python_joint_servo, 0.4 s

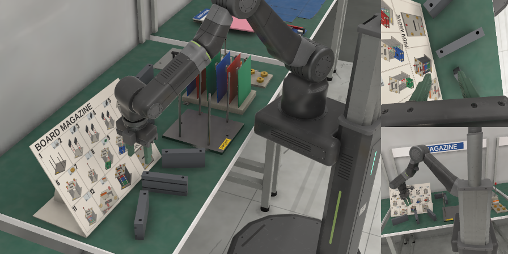R joints -78 56 65 -5 65 -16, 262 568 959, 6 -11 -99, -99 -13 -5, 51. Torso joints 537. Base. Camera -678 1440 1906, 54 -63 -55, -76 -65 0
arm.servo_j([-1.366, 0.970, 1.129, -0.091, 1.136, -0.288])
arm.gripper.move(0.051)
torso.move(0.537)
base.move(0.000, 0.000, 0.000)

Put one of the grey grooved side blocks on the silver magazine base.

arm.servo_j([-1.483, 1.137, 0.974, -0.114, 1.146, -0.632])
